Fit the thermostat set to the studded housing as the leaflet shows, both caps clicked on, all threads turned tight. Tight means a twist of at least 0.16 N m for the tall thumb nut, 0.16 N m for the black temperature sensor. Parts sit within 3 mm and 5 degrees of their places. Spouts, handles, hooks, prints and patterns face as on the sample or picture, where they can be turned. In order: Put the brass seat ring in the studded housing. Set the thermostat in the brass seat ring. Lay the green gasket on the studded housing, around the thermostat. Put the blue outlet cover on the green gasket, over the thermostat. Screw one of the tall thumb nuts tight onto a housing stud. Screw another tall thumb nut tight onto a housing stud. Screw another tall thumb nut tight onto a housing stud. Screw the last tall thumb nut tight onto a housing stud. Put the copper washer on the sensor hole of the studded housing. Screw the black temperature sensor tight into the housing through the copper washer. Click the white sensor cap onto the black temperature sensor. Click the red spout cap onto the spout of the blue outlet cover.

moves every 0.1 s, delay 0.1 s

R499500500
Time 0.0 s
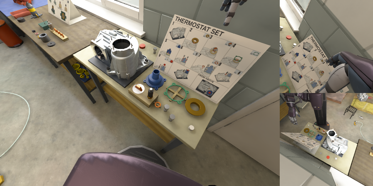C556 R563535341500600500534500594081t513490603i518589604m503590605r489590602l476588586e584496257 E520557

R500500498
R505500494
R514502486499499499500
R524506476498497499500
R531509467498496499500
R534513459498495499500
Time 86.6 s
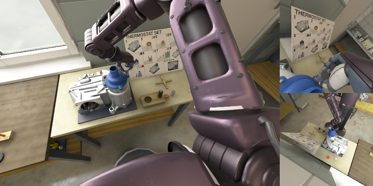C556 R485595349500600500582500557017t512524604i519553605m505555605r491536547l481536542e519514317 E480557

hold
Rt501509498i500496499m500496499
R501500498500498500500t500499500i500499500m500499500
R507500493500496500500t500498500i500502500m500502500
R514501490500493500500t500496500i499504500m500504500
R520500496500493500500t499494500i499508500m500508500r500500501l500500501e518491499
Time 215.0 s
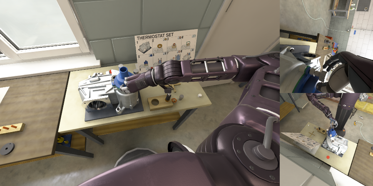C556 R489596326453562563422505437036t513515604i520563605m505564605r492534551l482533547e592556305 E480557

R498499501495491483500l500500501
R498498500495490484500
R498498500495489485500r500500502l501500501
R498498500495489485500l501500501
R497498501494489485500r500500502l500500501
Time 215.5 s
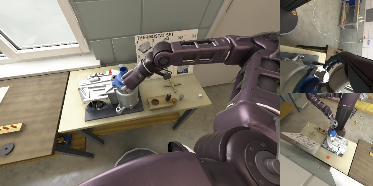C556 R489596326463578550438519424036t513515604i520563605m505564605r492534554l482533548e583547313 E480557

R497498501494489485500l500500501
R497498501494488486500l500500501
R498499501494488487500
R498499501493488488500
R498498501493488488500
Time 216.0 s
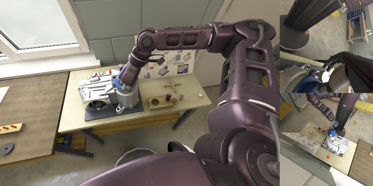C556 R489596326475591534461523411036t513515604i520563605m505564605r492534555l482533550e571544320 E480557

R498498500493487488500e474494510
R497499500493487488500e472490509
R497499501492486489500e470488508
R498499501491486489500e470486506
R498499500491486490500e466479504
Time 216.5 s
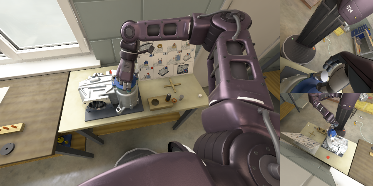C556 R488596327488598516487514402036t513515604i520563605m505564605r492534555l482533550e558540325 E480557

R497500500491487491500t500506500i500494500m500494500e460467500
R498499500492488492500t500502500i500497500m500498500e456460495
R499499501494491494500t501508499i499496499m500496499r500500499e457462491
R499498501496495496500t500504500i500495500m500495500r500499500
R500499500499500498500
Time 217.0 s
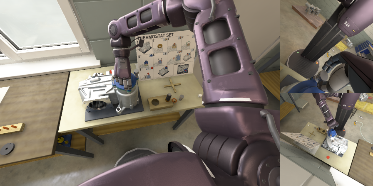C556 R488596327499600501509501400026t513520604i520559605m505560605r492534555l482533550e538525324 E480557

R500500499500510500500t499503500m500496500
R500500499500522500500t500499500i500499500e523509503
R500500498500537500500t501506499i499497499m500498499e542517503
R500500498500549500500t502512497i499494498m500496498r500500498l501500498e555524501
R500500499501555500500t503516496i499493498m500494498e559524496
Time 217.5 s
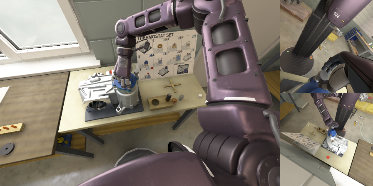C556 R488596327500600500472500404020t512522604i520555605m505555605r492533555l482533550e544526324 E480557

R500500498500556500500t503517495i499492498m500494498r500500497e555517490
R500499498500556500500l500500498
R500499498500555501500t504517495i499490498m500493498r500500498e535493484
R499499497500544501500r500500498l500500498e525492487
R499499497500533501500r500500498e516495491
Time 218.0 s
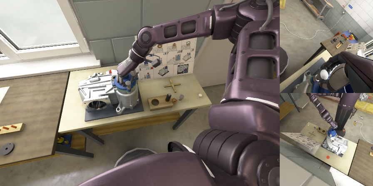C556 R488596327500600500405501469017t511524604i520554605m505554605r492533552l482533547e567531319 E480557

R499500497500518500500
Rt505517494r500500498l500501498
hold
hold
Rt503509498i499496499m500497499
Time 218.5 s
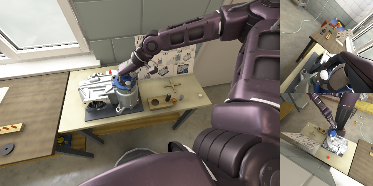C556 R488596327500600500400500491017t511523604i521554606m505553605r492533549l482534544e571529317 E480557

R499499497500498500500t500500501i500501500m500501500r500500501l500499501
R499499497500495500500t500498500i500502500m500502500
R499500498500491500500t500497500i500504500m500504500
R500500498501488500500t501493500i500509500m500509500r500500501l500500501
R499500500501488500500t502493500r500500503l501499502
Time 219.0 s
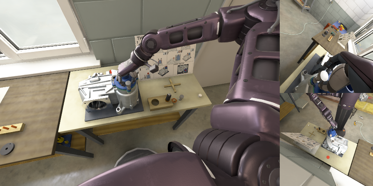C556 R488596327500600500402500482024t510520604i521557606m505556605r492533550l482533545e571531318 E480557

R495500507t502496500l501499502
R489500513500497499500l501499502
R482500508500498499500i499500500r500500502
R479500500500497500500t500501500l500500502
R487499493500497500500r500501503l500501503
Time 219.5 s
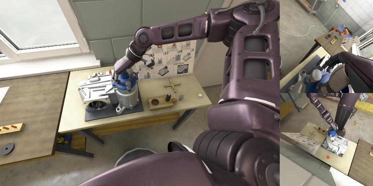C556 R483596330500600500404500472036t512515604i520563606m505563605r492533553l483532548e566534320 E480557

R500499491500497500500r500500501l500500501
R510499492500496500500r500501501l500500501
R514500493500496500500e513500495
R511500489500497500500t504499500e511498495
R507500485500497500500t505500500e508498496
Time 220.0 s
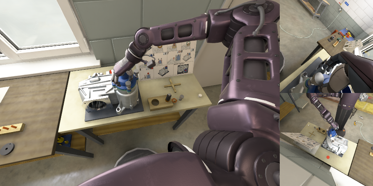C556 R485596327500600500406500466036t509515604i520563606m505563605r492534555l482532550e566534320 E480557

R499500484500496500500t506501500
R493500485500496500500t506504500
R494500487500497500500t504505500
R499500490500497500500t501507500
R509499498500496500500t500506500
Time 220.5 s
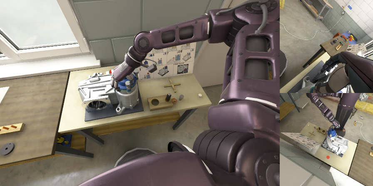C556 R485596321500600500408500461037t516514605i520563606m505563605r492534555l482532550e567533320 E480557

R514499508500496500500t498501500
R504500522500497500500t497499500
R488500528500497500500
R477501517500496499500e473500511
R477500501500496499500
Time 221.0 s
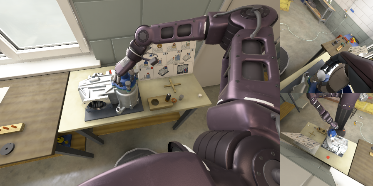C556 R485596329500600500411499455035t513516605i520563606m505563605r492534555l482532550e566537321 E480557

R489499492501497500500
R503499490501497501500
R512499494501497500500
R514500496500496500500t502499500
R513500492500496500500t504499500
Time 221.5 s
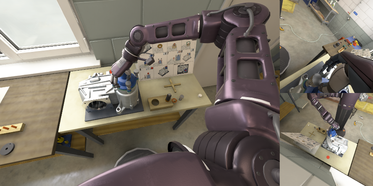C556 R483596327500600500414500449035t509516604i520563606m505563605r492534555l482532550e563536322 E480557

R509499487500497500500t505499500
R502499484500497499500t506501500
R495500483500497499500t506503500
R496500486500496500500t504505500
R501499490500497500500t501507500
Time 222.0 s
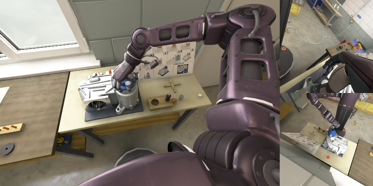C556 R485596321500600500417501444040t515511605i520563606m505563605r492534555l482532550e565536321 E480557

R509499500500497500500
R512500511500497500500t498501500e505502498
R499500522500496500500t497499500e492504504
R483500526500496500500e475503510
R474500513500496500500
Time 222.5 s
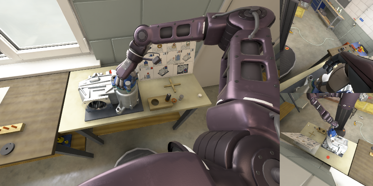C556 R487596326500600500421500439035t514516605i520563606m505563605r492534555l482532550e566537322 E480557

R477500497500497500500
R491499489500497500500
R505499491500497500500
R512500496500496500500
R514500499500496500500
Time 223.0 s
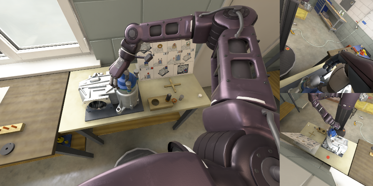C556 R482596326500600500425500434034t510516604i520563606m505563605r492534555l482532550e559538324 E480557

R514500495500497500500t504499500
R512500489500497500500t505499500
R505500484500497500500t506501500
R498499483500497499500t506503500e500494499
R498499486500497499500t504505500
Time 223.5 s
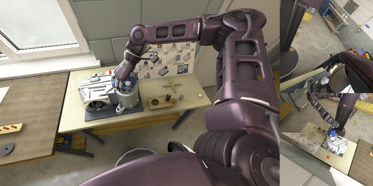C556 R487596322500600500429500430040t513511604i520563606m505563605r492534555l482532550e563539323 E480557

R503500491500496500500t501507500
R509500502500496500500
R509500513500496500500t498501500
R494500521500497500500t497499500
R477500522500497500500
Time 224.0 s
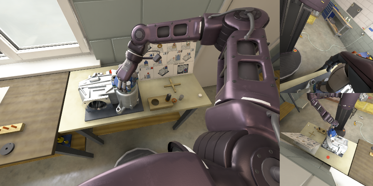C556 R489596324500600500433500425034t515517605i520563606m505563605r492534555l482532550e564538322 E480557

R472500508500496500500
R478500492501496500500e480498505
R494499488501497500500e494495501
R506499492500497500500
R513500499500497500500
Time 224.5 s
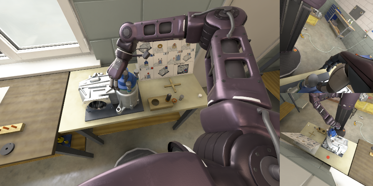C556 R481596325500600500438500421035t512516604i520563606m505563605r492534555l482532550e554539326 E480557

R514500502500496500500
R514499499500497500500t503499500
R512499492500497500500t504499500
R507500486500497500500
R501500483500496499500
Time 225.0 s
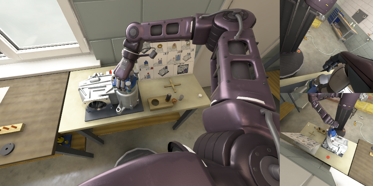C556 R488596324500600500443500418039t511512604i520563606m505563605r492534555l482532550e559540324 E480557

R501499485500496499500t503505500
R504499491500496500500t501506500
R507500504500497500500t500506500
R506500515500497500500t498502500
R490500520500497500500t498500500e482499505
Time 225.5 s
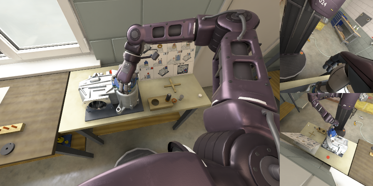C556 R490597322500600500448500414034t515516605i520563606m505563605r492534555l482532550e561540324 E480557

R473500517500496500500t498499500
R471500502500496500500
R481500488500496500500
R496499487501497500500
R507499494501497500500
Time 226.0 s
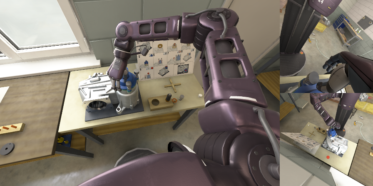C556 R481596324500600499454500411035t513516605i520563606m505563605r492534555l482532550e551540326 E480557

R511499501500497500500
R512500504500496500500
R513500501500496500500
R514499497500497500500t503499500
R510499495t504500500
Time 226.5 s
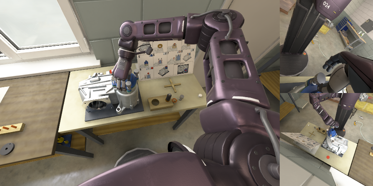C556 R487596325500600500460500408037t510514604i520563606m505563605r492534555l482532550e554540325 E480557

Rt505502500
hold
Rt502503500
Rt501504500
hold
R499500497
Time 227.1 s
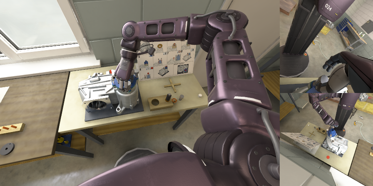C556 R489596324500600500460500408037t514514605i520563606m505563605r492534555l482532550e556540325 E480557

R499500491500498500500t500504500e501495499
R500500486500497500500t500504499e502496499
R503499487500496500500t499506499
R506499492500496500500t497507499
R506500505500496500500t497506499e502496499
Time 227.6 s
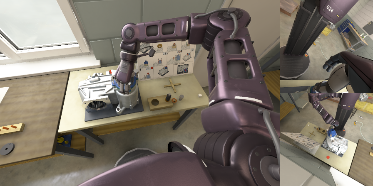C556 R489596321500600500464500407037t516514605i520563606m505563605r492534555l482532550e556539325 E480557

R502500516500497500500t498502500e493494501
R486500517500497500500t499498500e479495504
R471500511500497500500t500497501e468499506
R471499496500496500500t500497500
R482499485501496500500
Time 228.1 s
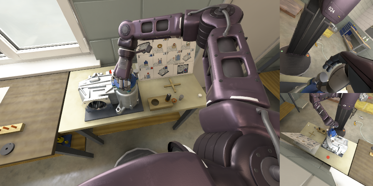C556 R486597326500600499469499405035t513516604i520563606m505563605r492534555l482532550e549538326 E480557

R498499486501496500500
R509499495500497500500
R512500504500497500500e506498499
R511500508500497500500e503495499
R513500505500497500500t505499501e505492498
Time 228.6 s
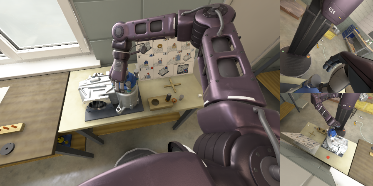C556 R484596323500600500475500403035t509516604i520563606m505563605r492534555l482532550e548538326 E480557

R514500498500497500500
R511500490500496499500t504501501
R508500485500496499500t504503500
R506499487500496500500t504505500
R507499493500497500500t503508500
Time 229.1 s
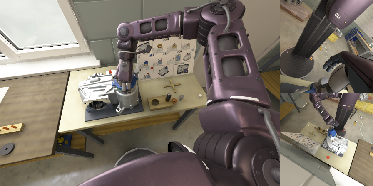C556 R490597322500600500482500402042t512509605i520563606m505563605r492534555l482532550e551535325 E480557

R505499506500497500500t501509499e499495499
R499500516500497500500t499503500e489494501
R481500515500496500500t498500500e474496503
R468500506500496500500t498498500e464498504
R472500491501496499500e472497502
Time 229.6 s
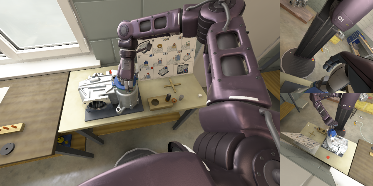C556 R490597326500600500488500401034t514517605i520563606m505563605r492534555l482532550e547534326 E480557

R486499482501497500500t499499500e490496500
R502499486500497500500e503496499
R509499496500497501500
R509500505500497500500e503497499
R508500509500497500500e500493498
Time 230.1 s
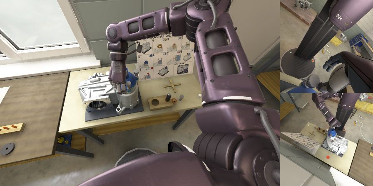C556 R484597322500600500494500400035t511516605i520563606m505563605r492534555l482532550e542532326 E480557

R512500508500496500500e502493498
R516500502500496500500t506497500e508494498
R514500494500497499500
R510499488500497499500t506502500
R509499489500497500500t505504500
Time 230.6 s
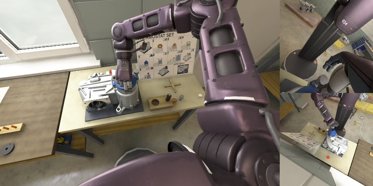C556 R490597324500600500500500400040t511511604i520563606m505563605r492534555l482532550e544529325 E480557

R509499495500497500500t505508500
R504500506500496500500t502508500e494491498
R496500515500496499500t498506500i500497500m500497501e478484497
R487499514501497500500t497504499i500496499m500498500e471485497
R482499508501497500500t498515496i499490498m500492498r500500499l500501499e473491497
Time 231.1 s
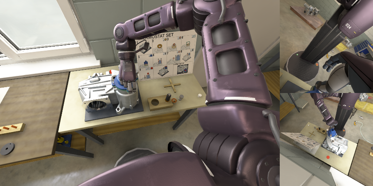C556 R493597325500600500507500400033t516517605i520563606m505563605r492534555l482532550e542526324 E480557

R488499502t499505499i500497499m500497499r499500500l500501500e482495498
R495499499t500512497i500494499m500494498r500500498l500501498
R498499498t500520493i499491497m499491497r500500497
Rt501530486i498484495m499486494
Rr500500498l501500498
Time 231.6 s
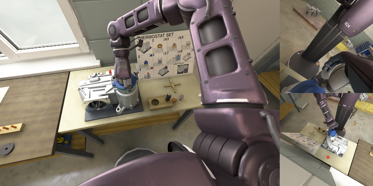C556 R488597327500600500509500400018t516525603i520555604m505556603r492534553l482533548e535523323 E480557

R498499497500502500500t501531485i498483494m500486494r500500498
R498499497500511500500m500485494r500500498l500500498e513505502
R498499497500523500500r500500498l500500498e526511504
R498499497500538500500r500500498e543517503
R498500498500549500500e554523500
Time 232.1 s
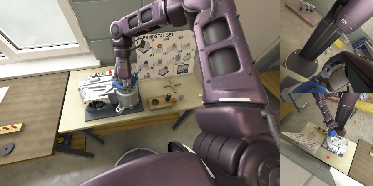C556 R488597327500600500495500400016t516526603i520554604m505555604r492534550l482534546e539525324 E480557

R498500498500555501500t502532484i498485495r500501498l500501498e558527496
R497499499500557501500e556519490
R497499499500557501500
R497500499500555501500
R496499500500546501500t511532484m499484493r499501499e522487487
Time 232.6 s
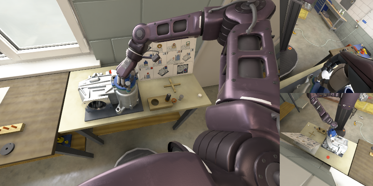C556 R488597327501600500417501444016t508526603i520552604m506556604r492535548l482534543e564533321 E480557

R496499501500534501500e514492491
R496499502500519501500t516532484i497490496m498483493l500501500e508497495
Rt517532484r500501500
Rt519531485m498484493
R497499503
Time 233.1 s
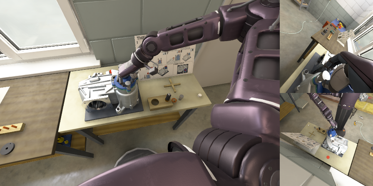C556 R488597327501600500401500489014t504526603i520550604m505556604r491536547l482535543e570529318 E480557

Rt520530485i498491496
Rt511516495i499495498m500492497
Rt499500500i500499500m500499500
R497499502501496500500t498498500i500502500m500502500e503511502
R498499502501485500500t499497499i499504500m500504500
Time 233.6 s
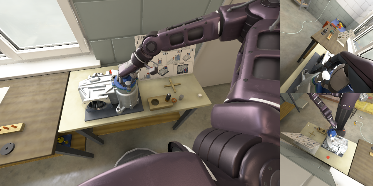C556 R488597327500600500401500489016t506524603i520551604m505556604r491536547l482535543e570529318 E480557

R499500502500471500500t500497499i500504500m500505500
R499500501500457500500i500503500m500501500
R498500500500448501500m500498500e471517515
R498500499499445501500i499501500m500498500
R499499498499446500500i499500500e458502513
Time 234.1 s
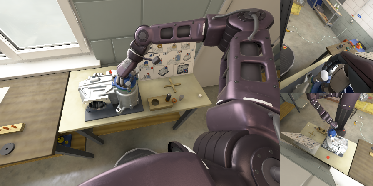C556 R488597327501600501423501437025t505520602i520556604m505559604r491536547l482535543e565539322 E480557

R500499498500448500500e453485509
R499499498501452500500t508507502i500498501m501497501r500498508l501497507e448463502
R499499498501461500500e448455495
R500499499501473500500t507503502i500497501m501496501e458461491
R501499499500486500500t503497500i500501500m500495500
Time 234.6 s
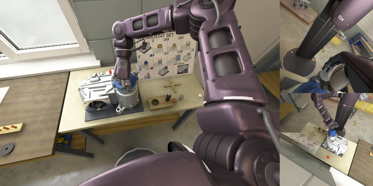C556 R488597327500600500497500400021t510522604i520556605m505556605r492534553l482533548e541529325 E480557

R501500499500500500500t502512497i500494498m499495498
R501500500500514500500t503527490i499488496m499490495r500500498l500500498e514505502
R500500500500528500500t505535484i498484494m499487493e529512503
R500500499500542500500t507535482i497483493m500486492r500500498l501500498e546519502
R500499498501551500500t508533483i497482493m500485492r500500498l501501498e557525499
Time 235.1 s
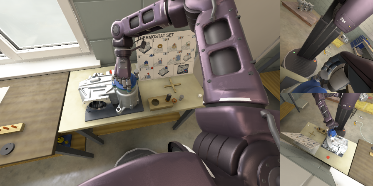C556 R488597327500600500490500400015t508525604i521554605m505553605r492534553l482532549e541526324 E480557

R499499498501554500500t512532485m499484492r500500498e557524494
R499499499500556500500t516529486i497485494r500500498l500500498
R499498500500557500500t515526489i496489496m497487494r500500498l500500498
R499498500501552501500t515518493i497493497m499489495r500500498e532488484
R499498501501542501500t517512497i497496498m499491496r500500498l500500498e521490488
